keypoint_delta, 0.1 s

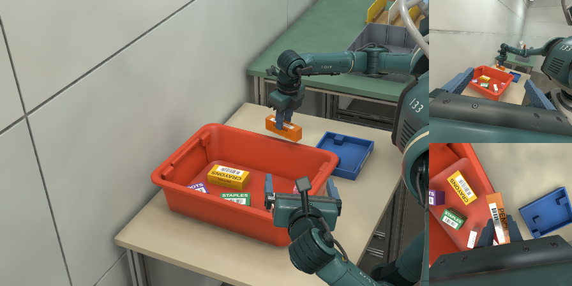R 134 995 1627, -11 99 13, 71 -2 70, 27. L 113 759 1010, 1 7 100, 99 16 -2, 110. Base. Camera 1193, -4 54 84, 100 7 0

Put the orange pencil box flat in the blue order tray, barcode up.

R514498516511500520500499492 L500500500 B500500500
